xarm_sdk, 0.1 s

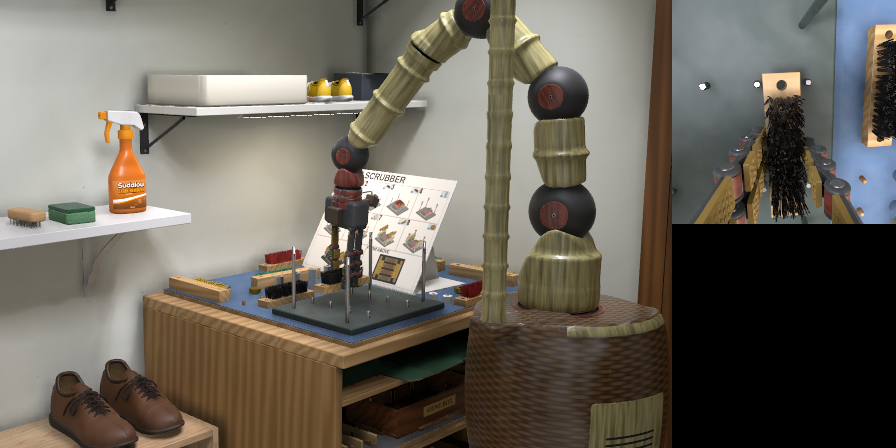R 419 302 86, 9 2 -100, 91 40 9, 34. Base. Camera -1406 1107 541, 91 -39 -17, -40 -92 1
arm.set_servo_cartesian([419.2, 301.6, 86.3, 174.8, 1.1, 113.4])
arm.set_gripper_position(216)
base.move(0.0, 0.0, 0.0)

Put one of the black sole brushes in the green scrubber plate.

arm.set_servo_cartesian([426.1, 304.2, 85.8, 174.8, 1.1, 113.4])
arm.set_gripper_position(153)
base.move(0.1, 0.0, 0.0)
